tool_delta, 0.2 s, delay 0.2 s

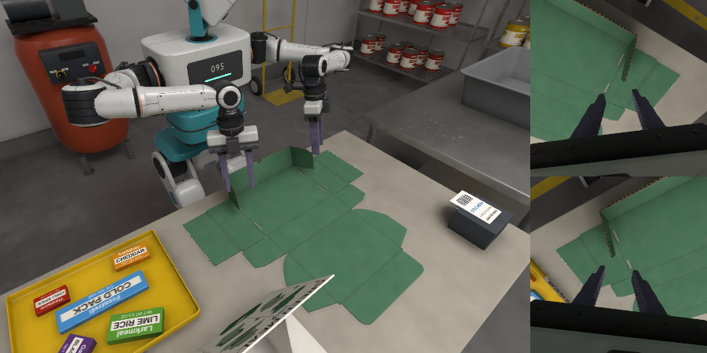R -65 601 662, 9 98 -17, 99 -8 10, 54. L 180 601 858, 15 98 -13, 30 8 95, 54. Base. Camera 734, 1 65 76, 100 -1 0

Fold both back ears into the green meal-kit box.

R466513508506508577517 L467487507494508423517 B500500500
